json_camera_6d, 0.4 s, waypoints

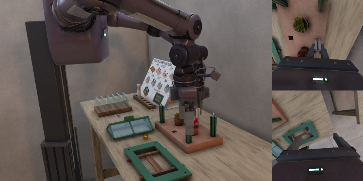R 151 97 775, 7 96 27, 0 27 -96, 110. L 292 106 1219, 7 96 26, 93 -15 33, 20. Base. Camera 1391, -7 -96 -27
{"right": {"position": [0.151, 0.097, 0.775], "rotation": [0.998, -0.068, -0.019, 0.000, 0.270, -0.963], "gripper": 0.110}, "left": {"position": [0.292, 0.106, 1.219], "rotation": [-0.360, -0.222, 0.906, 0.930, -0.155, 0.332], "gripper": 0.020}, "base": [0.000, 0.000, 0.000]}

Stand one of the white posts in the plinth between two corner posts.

{"right": {"position": [0.151, 0.097, 0.775], "rotation": [0.997, -0.069, -0.020, 0.000, 0.269, -0.963], "gripper": 0.110}, "left": {"position": [0.292, 0.109, 1.221], "rotation": [-0.361, -0.226, 0.905, 0.930, -0.155, 0.332], "gripper": 0.036}, "base": [0.000, 0.000, 0.000]}
